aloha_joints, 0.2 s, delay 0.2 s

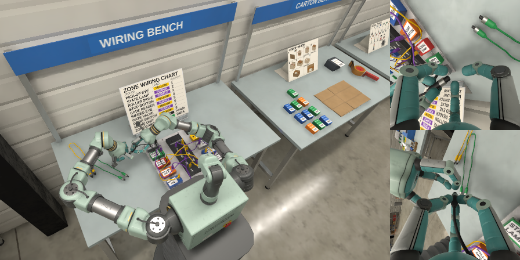R joints 70 16 -60 89 -113 76 -47, 542 110 180, 5 78 -63, -2 -63 -78, 9, tips 0 -13 146, 10 6 146, -10 7 146. L joints 93 43 -92 91 -96 86 111, 540 157 148, 0 -41 -91, 1 91 -41, 30, tips 0 23 132, 20 -11 133, -20 -12 132. Torso joints 374. Base. Camera -242 334 1332, 49 -40 -77, -54 -84 9
[1.630, 0.745, -1.604, 1.597, -1.677, 1.495, 1.929, 0.21, 0.000, 0.023, 0.132, 0.020, -0.011, 0.133, -0.020, -0.012, 0.132, 1.219, 0.286, -1.052, 1.548, -1.972, 1.330, -0.821, 0.06, 0.000, -0.013, 0.146, 0.010, 0.006, 0.146, -0.010, 0.007, 0.146, 0.374, 0.000, 0.000, 0.000]

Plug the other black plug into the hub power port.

[1.664, 0.680, -1.833, 1.705, -1.979, 1.584, 2.120, 0.50, 0.000, 0.044, 0.146, 0.038, -0.022, 0.146, -0.038, -0.022, 0.146, 1.388, 0.388, -1.149, 1.533, -2.003, 1.607, -0.505, 0.00, 0.000, -0.001, 0.140, -0.004, -0.002, 0.137, 0.006, -0.002, 0.137, 0.374, 0.000, 0.000, 0.000]
